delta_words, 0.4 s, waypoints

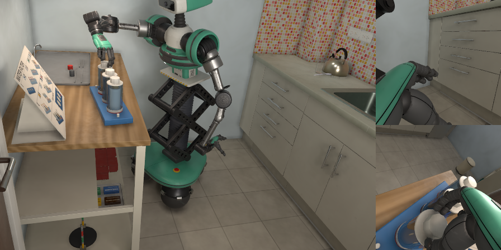R -350 497 1512, -1 100 0, 71 1 -71, 50, tips 15 14 125, 24 79 125, 6 80 126, -10 41 66, -21 40 59. L 358 1024 1698, 79 55 28, -3 48 -88, 96, tips 15 12 123, 21 -106 124, 4 -106 125, -13 -107 122, -28 -104 102. Base. Camera 1532, 6 47 88, 99 -12 0

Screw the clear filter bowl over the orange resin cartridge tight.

R left 1 away 2 tipaway 1 ccw 40 close 24t500513500i500487500m500487500l501499501 L right 0 B500500500
